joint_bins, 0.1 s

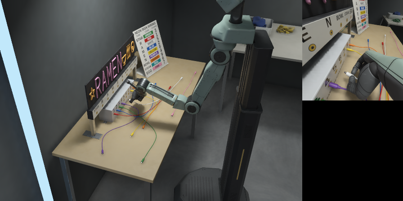R joints 13 13 97 -27 -89 102, 618 -212 906, 48 5 -87, -30 -93 -22, 0, tips 23 41 129, 25 65 131, 8 54 76, -14 52 68. Torso joints 718. Base. Camera 323 1687 2305, 7 -81 -59, -100 -9 0

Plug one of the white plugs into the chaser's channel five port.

128 129 125 128 130 129 0 128 128 128 128 128 128 128 128 128 128 128 128 128 128 128 128
